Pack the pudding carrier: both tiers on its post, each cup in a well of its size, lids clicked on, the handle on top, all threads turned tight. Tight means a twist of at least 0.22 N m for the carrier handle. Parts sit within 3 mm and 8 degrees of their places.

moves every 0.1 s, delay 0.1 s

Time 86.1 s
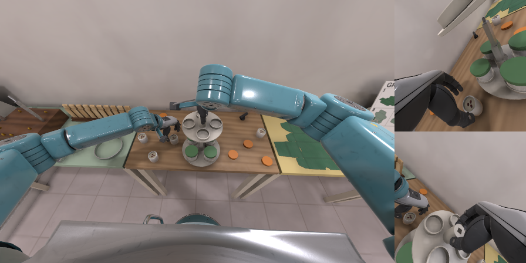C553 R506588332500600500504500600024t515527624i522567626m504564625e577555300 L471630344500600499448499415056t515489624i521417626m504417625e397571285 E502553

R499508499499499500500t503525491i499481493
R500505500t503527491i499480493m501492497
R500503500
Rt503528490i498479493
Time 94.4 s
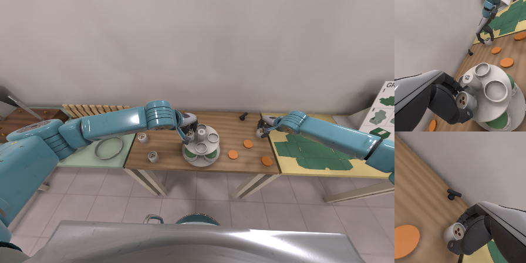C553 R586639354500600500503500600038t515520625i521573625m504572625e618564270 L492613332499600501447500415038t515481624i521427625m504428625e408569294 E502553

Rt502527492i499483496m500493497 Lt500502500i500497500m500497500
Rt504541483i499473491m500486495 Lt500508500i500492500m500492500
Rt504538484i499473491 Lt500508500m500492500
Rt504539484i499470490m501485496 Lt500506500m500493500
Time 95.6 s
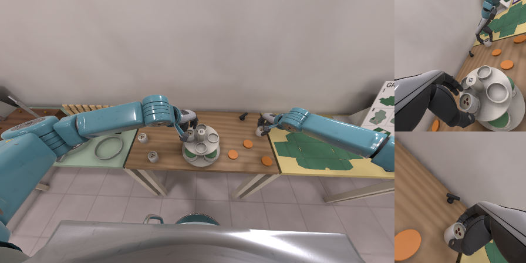C553 R582633353500600500503500600034t515523624i522572625m504571625e619561270 L491607331499600501447500415056t515489624i521418625m504418625e407567294 E502553

R456478486t502520495i499485496 L464497490500502500500
R455478485t502523494i499483496m500492498 L455508488500502500500
R454479484t502527492i499481494m500491497 L453512487499502500500
R454478485t503529491i499480494e487500517 L454513486499502500500e459488464
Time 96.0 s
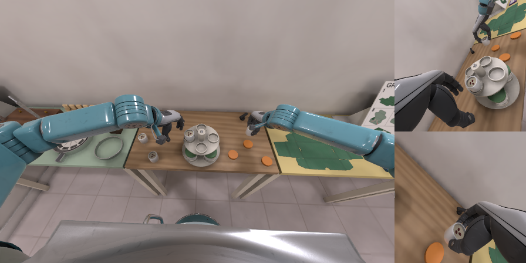C553 R564624346500600501503499600034t515522624i521572625m504571625e618561272 L475606327499600501445500417056t515489624i521418625m504418625e394563287 E502553

R455478485e484499519 L454515487500502500500e462485462
R455478485e481500520 L456520488500502500500
R455478485e477501521 L461527489499502500500
R455479485e474501522 L470534491499502500500
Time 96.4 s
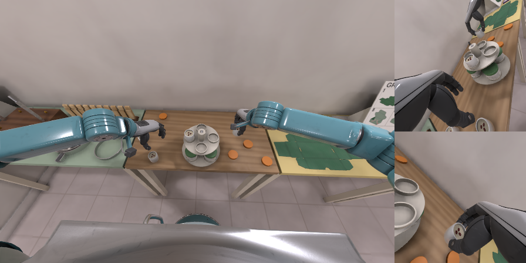C553 R544614340500600501503499600034t515522624i522571625m504571625e611561280 L456614321500600501442500419056t515489624i521418625m504418625e378558271 E502553

R455479485e470500523 L480537495500502500500
R456480485e468500522 L490532497
R458483486e467500520 L496521499500501500500
R468490489t504528492i499482495e474500515 L499512500
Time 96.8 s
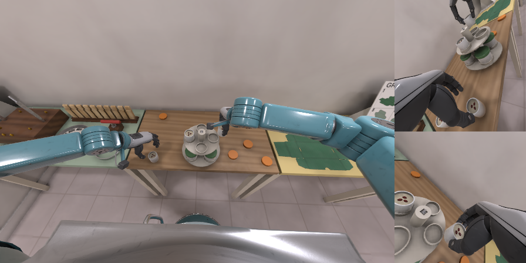C553 R525606333500600501503499600034t515522624i522571625m504571625e598562289 L449628319500600500440500420056t515489624i521418625m504418625e375559263 E502553

R484500494 L500507500
R495506498 L501505500
R498507500 L501503500
R498506500500499501500t503526492m500492498
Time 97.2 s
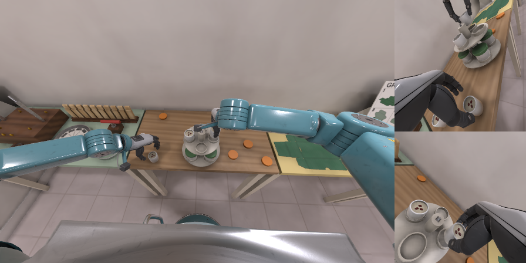C553 R519606331500600500503500600034t515522624i522571625m504571625e591562293 L449631319500600500440500420056t515489624i521418625m504418625e375560263 E502553

hold
R500501499500500500500
hold
hold
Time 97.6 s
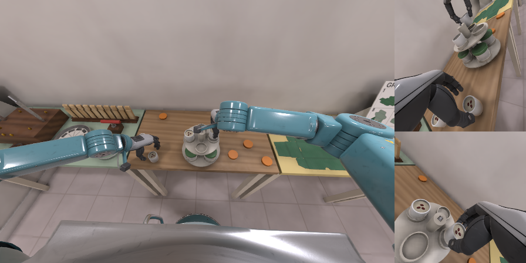C553 R518607331499600500502500600034t515522624i522571625m504571625e591563293 L449631319500600500440500420056t515489624i521418625m504418625e375560263 E502553

Rt503525493i499483496m501493498
hold
R500502500 L500503500
R500505500501500499500t502524493 L500509500
R499507500502500499500t502523494m500493498 L500514500
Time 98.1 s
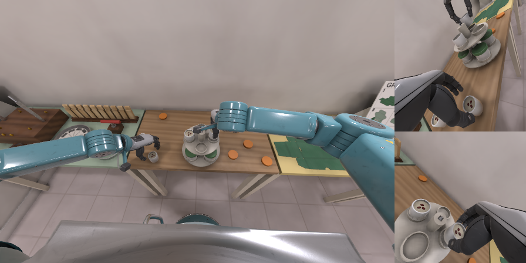C553 R518607331499600500502500600034t516522624i522571625m504571625e591563293 L449631319500600500440500420056t515489624i521418625m504418625e375561263 E502553

R499507500i499484496 L500516500500500499500
R500507500 L500514500
R501508499 L500511500500500500500
R501508500 L500506499
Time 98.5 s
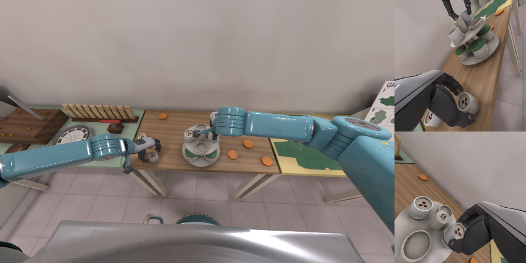C553 R518611331500600502502498600034t516522624i522571625m504571625e590566292 L449638319501600500440500420056t515489624i521418625m504418625e377564263 E502553

R500506500
R500503500 L499500500
hold
hold
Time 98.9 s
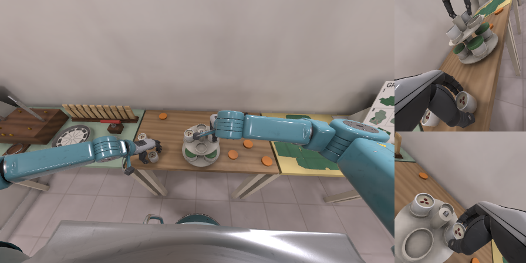C553 R518613331500600502502498600034t515522624i522571625m504571625e590566292 L449639319500600500440500420056t515489624i521418625m504418625e377564263 E502553

hold
R500501500t501512498i499491498m500496499 Lt500493500i500506500m500505500
Rt500501500i500499500m500499500 Lt500487500i500511500m500511500
Rt500499500i500501500m500501500 Lt500487500i500512500m500512500
Rt500499500i500502500m500502500 Lt500496500i500502500m500501500
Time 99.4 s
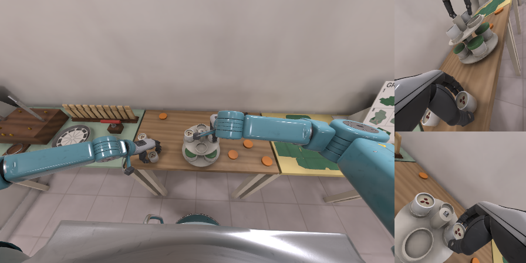C553 R518613331500600502502498600036t515520625i521572626m504571625e590566292 L449639319500600500440500420041t515481625i521426625m504425625e377564263 E502553

Rt500499500i500502500m500503500 Lt502484496i499510497m501503498
Rt500498500i500503500m500503500 Lt503468489i499520494m501508497
Rt500492500i500508500m500508500 Lt504460484i499528491m501513496
Rt500489500i500511500m500511500 Li499528491
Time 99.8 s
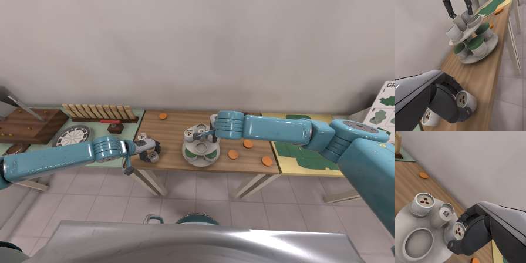C553 R518613331500600502502498600040t515519625i522574626m504574625e590567292 L449639319500600500440500420035t515477624i521426625m504427624e377564263 E502553

Lt505461484i498531490m500514496
Lt505462484i498530490
Lt504468488i499526492m500511497
Lt504474492i499519495m501508498
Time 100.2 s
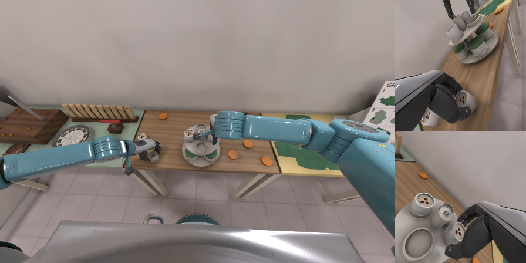C553 R518613331500600502502498600061t515509625i522585626m504585625e590567292 L449639319500600500440500420033t514476624i521427625m504429624e377564263 E502553

R500495500 L500495500t503481495i499515497m501505499
R500485500 L501486501500501500500t503483496i498514497
R507482498 L506476505500504500500t502484496i499514497m500504499
R518486495 L515469511500507500500t502485496
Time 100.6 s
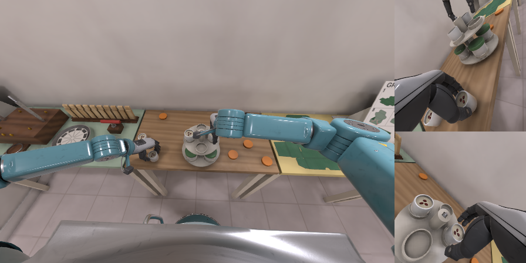C553 R518610331500600502502498600062t515508625i522585626m504585625e590565292 L449636319500600500439500421034t515477624i522427626m504428625e376563263 E502553

R531500492499500500500e529494487 L525468518500509500500t502481495i499515496m500505498
R540517491e537499477 L533471523500510500500t502476493i499519495m500507498
R542532490499501500500e537506471 L537474526500510500500t503470490i499523493m501509497
R538540490e531509469 L538475527500510500500t503468489i499524493
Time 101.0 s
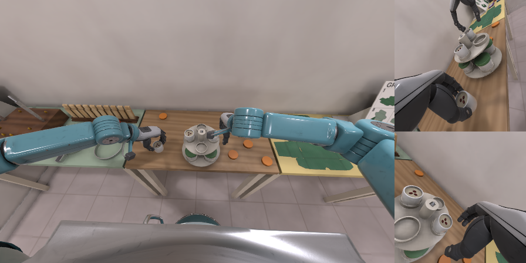C553 R530610328500600502502498600062t515508625i522585626m504585625e602563287 L459623326500600500430500429034t515477624i521427625m504429624e380561272 E502553

R530545491499500500500e522511473 L538476527500510500500
R521547494e512513480 L538475527500510499500i499523493
R513541497 L539476525500510499500
R505526499 L540475523501510500500t503471491i499522494m500508498
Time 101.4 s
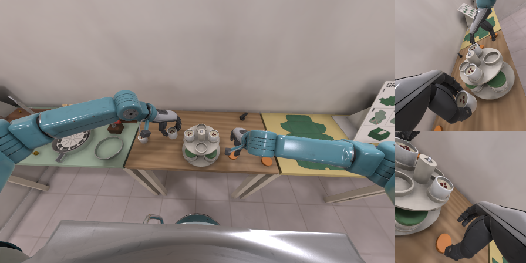C553 R543629324500600500503500600062t515508625i522585626m504585625e611568276 L475613338501600500420500440034t515477624i522428625m504429624e393560287 E502553

R501514500500501500500 L543475517501510500500t503472491i499521494
R500509500 L545476510500510500500t503474492i499520495m500507498e537488524
R500506500 L543484503500510500500t503475492i498519495
L540498498501509500500t503476493i498518495m501506498
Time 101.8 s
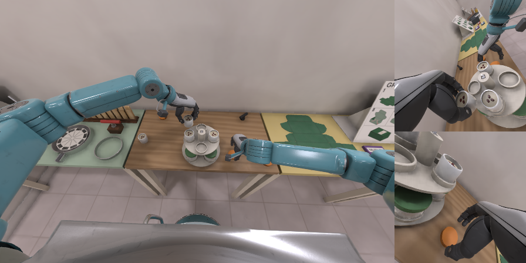C553 R545637324500600500503500600062t515508625i522585626m504585625e611571274 L493603345500600499412500453034t515477624i522428625m504429625e409556299 E502553

L529509496501507499500t503477493
R500500500 L513511497500505499500
L503510499
L500508500500501500500t503475493
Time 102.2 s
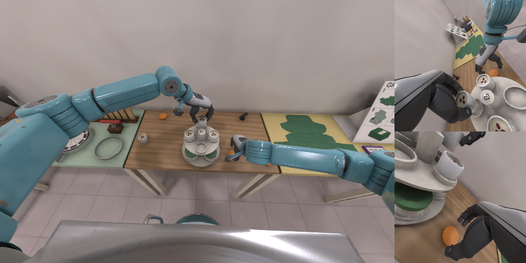C553 R545638324500600500503500600062t515508625i522585626m504585625e611572273 L505605344501600500407501463034t515477624i521427625m504429625e419558303 E502553

L500505500t503474492i499520495m500507498
L500503500500501500500t503473492
hold
hold
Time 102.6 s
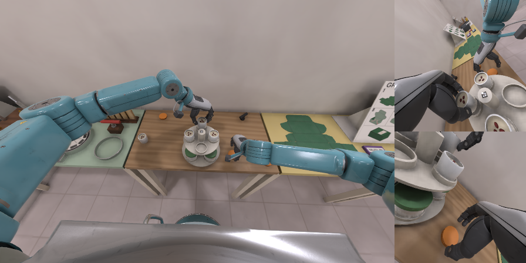C553 R545638324500600500504500600062t515508625i522585626m504585625e611572273 L505607344501600500407501464034t515477624i521427625m504429625e419558303 E502553

Lt503474492
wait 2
R499505500 L500503500
R499509500 L500507501500500499500
R499512499 L500508500t503475493i499519495
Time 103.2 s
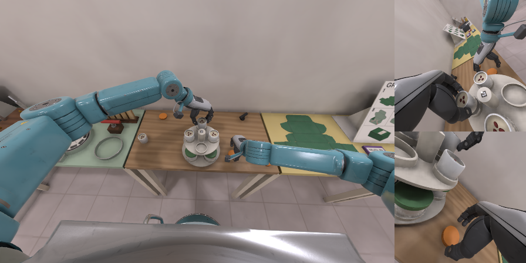C553 R545639324500600500504500600062t515508625i522585626m504585625e611572274 L506608344501600500407501465034t515477624i521427625m504429625e419559302 E502553

R500512500500499501500 L500507500
R500509500 L500507500
R501506500500500500500 L500508500
L500506500
